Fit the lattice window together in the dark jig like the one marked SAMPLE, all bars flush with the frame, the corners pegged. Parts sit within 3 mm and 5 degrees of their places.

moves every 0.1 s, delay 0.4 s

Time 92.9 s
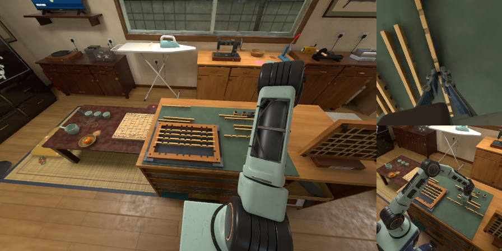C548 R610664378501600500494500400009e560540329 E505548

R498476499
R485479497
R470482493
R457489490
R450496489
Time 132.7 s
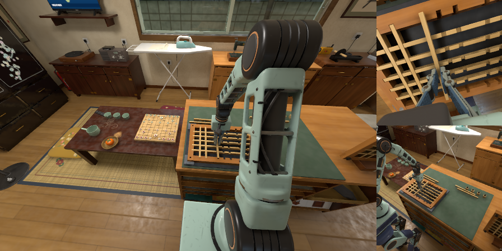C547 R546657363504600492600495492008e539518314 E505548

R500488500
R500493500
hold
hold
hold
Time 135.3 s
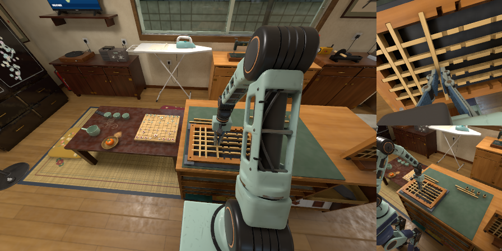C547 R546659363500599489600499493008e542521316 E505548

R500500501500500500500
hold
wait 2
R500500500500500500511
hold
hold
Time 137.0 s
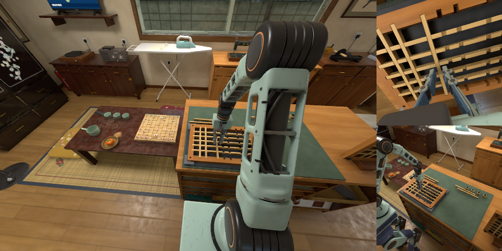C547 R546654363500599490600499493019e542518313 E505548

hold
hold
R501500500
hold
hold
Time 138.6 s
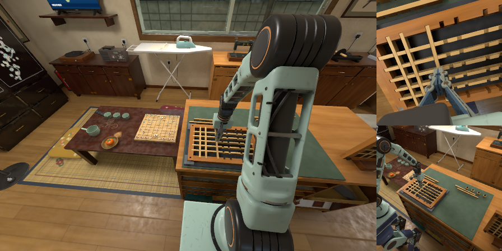C547 R547655366501600500600499494000e542517311 E505548

R500505500
R500505500
R500504500
hold
R500502500
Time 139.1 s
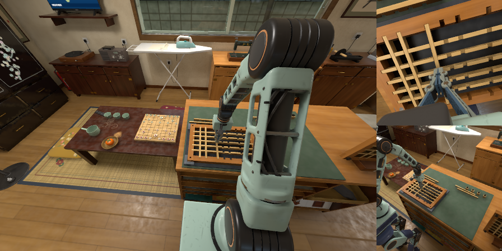C548 R547657366501600500600499494000e542518313 E505548

R500501500
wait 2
R500495500500500500520
R500490500
R500487500
R500488502500499500500
R500493511500491500500
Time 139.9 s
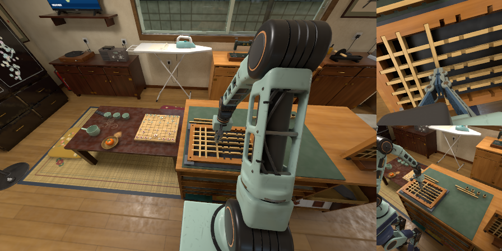C548 R547657366500600500600500494000e542518313 E505548

R500498521500483500500
R500501528500476500500
R500501532500472500500
R500501533500472500500
R500501535500471500500
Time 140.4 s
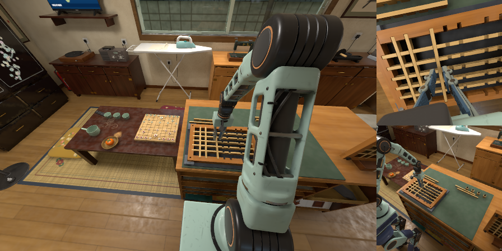C547 R547653371500600500600500507020e543517312 E505548

R500501534500472500500
R500501533500472500500
R500501534501471500500
R500501534501471501500
R499500533500472500500
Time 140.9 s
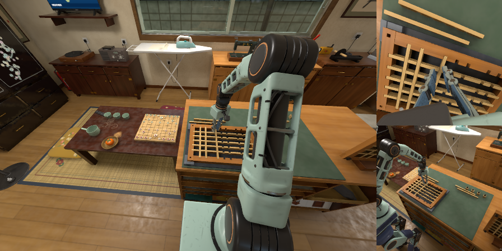C548 R547653389500600499582500558020e549527322 E505548

R500501533500473500500
R500501531501474500500
R501501528501476500500
R499500521501482500500
R499501515501487500500
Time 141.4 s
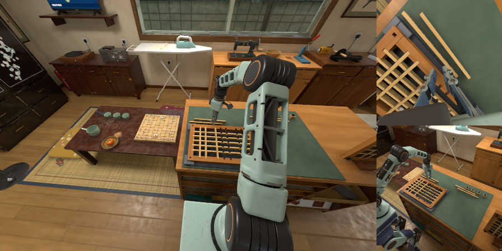C548 R547653410500600499535501594020e553541332 E505548

R500500507
hold
R500500500
R500500500500500500500
R500500500
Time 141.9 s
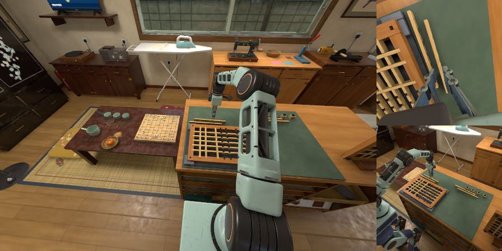C548 R547654418500600500511500599020e553551337 E505548

R500501500
R500505500
R500510500
R500515500
R500518500
R500516500
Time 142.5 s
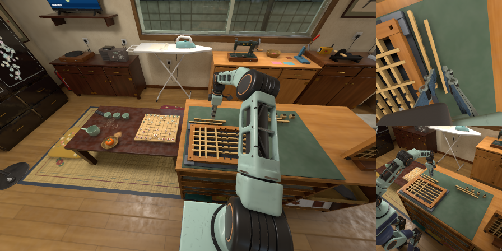C547 R547654418500600500511500599020e553551337 E505548

R499511500
R499507500
R500504500
hold
hold
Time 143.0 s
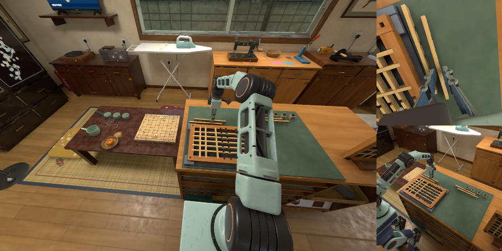C548 R547662418500600500511500599020e553555339 E505548

hold
R500500500500500500480
hold
hold
hold
hold
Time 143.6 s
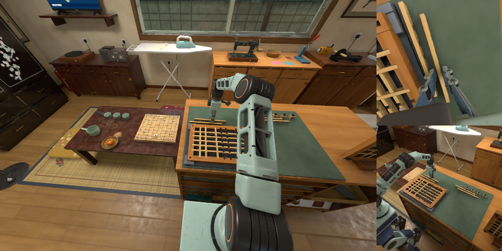C548 R547663418500600500511500599020e553556339 E505548

hold
R500494500
R500483500
R500475500
R500475500
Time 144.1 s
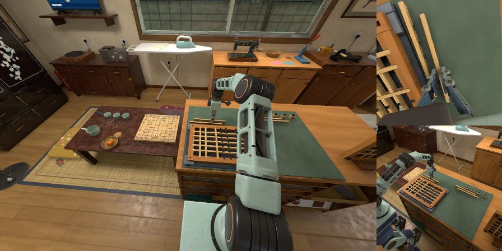C548 R547663418500600500511500599008e553556339 E505548

R501478496500502500500
R502481488500507500500
R503486480500514500500
R504493473499522501500
R505498468499526500500
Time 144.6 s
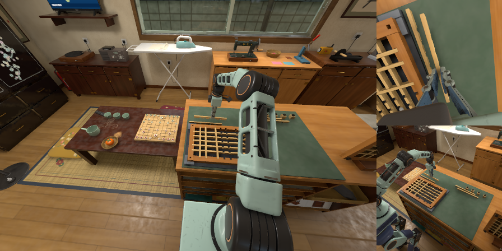C548 R547653418500600500511500599008e553549336 E505548

R506499465499528500500
R505499464499528500500
R506500463499529500500
R506500464499528500500
R505500464499528500500
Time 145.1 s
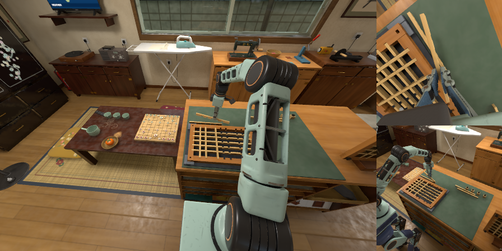C548 R549648404500600500546500589008e553534327 E505548

R505500464499528500500
R506500464499528500500
R506500464499528500500
R505500465499528500500
R504502469499526500500
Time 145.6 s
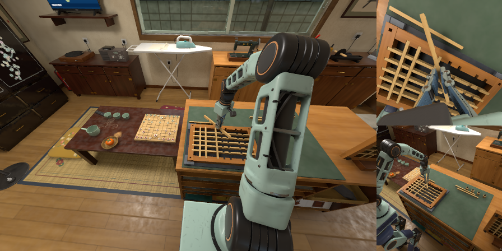C548 R552648384500600500585500552008e550521315 E505548

R504505475500523500500
R503509483500516500500
R502513489
R501511494
R501506497
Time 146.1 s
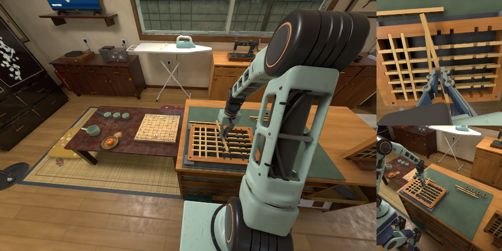C547 R555649365500600500600500499008e547514307 E505548

hold
R500500500
hold
hold
R500502501500500499500
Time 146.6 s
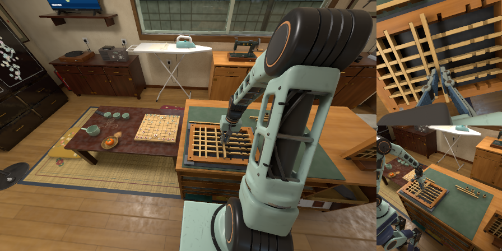C547 R555654361499600500600501493008e547515308 E505548

R500504501
R500505500
R500505500
R500505499
R500506500
R500507500
R500506501
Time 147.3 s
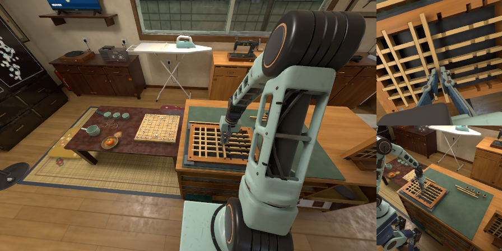C548 R555655361500600500600500493008e547516309 E505548

R500506501
R500507501
R500507501
R500505501
hold
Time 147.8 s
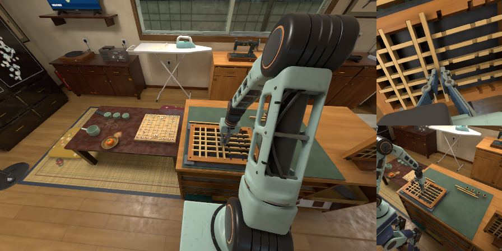C547 R555658361500600501600500493008e547517311 E505548

R500502500
hold
hold
R500500500500500500500
hold
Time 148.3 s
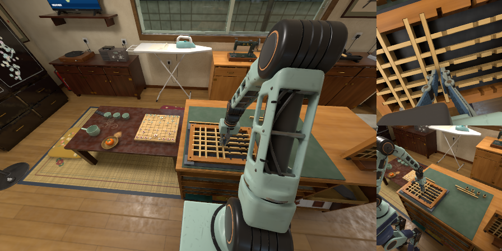C548 R555660361500600499600500493008e547518312 E505548

hold
hold
R500500500500500500511
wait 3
R500498500
R500492500501500500500
R500487500
R500485500
